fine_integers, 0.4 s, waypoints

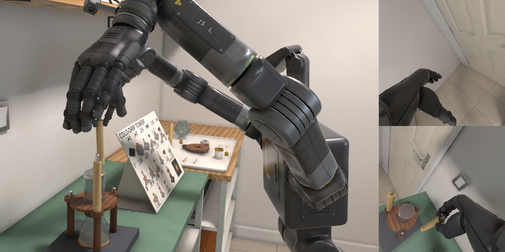R 606 -3 343, 3 0 -100, 97 24 3, 11, tips 15 32 124, 24 59 126, 6 57 125, -10 43 56, -22 42 51. L 519 482 467, 0 0 -100, -47 -88 0, 96, tips 15 12 123, 21 -106 124, 4 -106 125, -13 -107 122, -28 -104 102. Base. Camera 412 1071 597, -5 -97 -23, -100 4 6
60567,-312,34260,19281,24554,277,1070,1453,3226,12421,2407,5861,12607,569,5730,12470,-1049,4327,5570,-2202,4165,5124,51945,48186,46698,-30447,7648,-37,9600,1508,1200,12309,2108,-10567,12423,399,-10621,12529,-1253,-10688,12155,-2814,-10438,10221,0,0,0

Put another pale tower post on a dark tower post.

66556,6689,31778,19433,24308,474,0,1830,5345,11696,2100,4388,12022,607,4959,12088,-1071,4362,5538,-2139,4087,5159,51939,48198,46696,-30454,7652,-31,9600,1508,1198,12309,2108,-10567,12423,399,-10621,12529,-1253,-10688,12155,-2814,-10438,10221,-2,3,1
